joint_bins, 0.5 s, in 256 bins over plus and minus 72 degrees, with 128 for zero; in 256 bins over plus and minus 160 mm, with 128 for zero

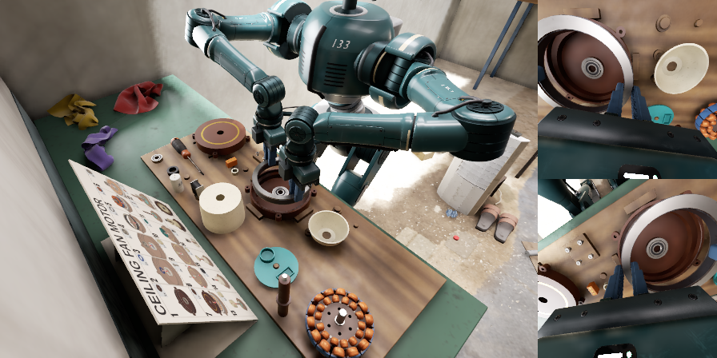R joints 103 5 -103 100 -79 77 -73, 364 56 926, 0 0 -100, 25 97 0, 15. L joints 106 51 -110 118 -84 78 -130, 400 200 924, 1 -1 -100, 25 97 -1, 15. Torso joints 360. Base. Camera 775 545 1485, -45 -54 -71, -76 65 -1

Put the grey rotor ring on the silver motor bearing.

125 128 126 128 125 126 127 13 125 127 127 127 125 125 129 16 128 128 127 128
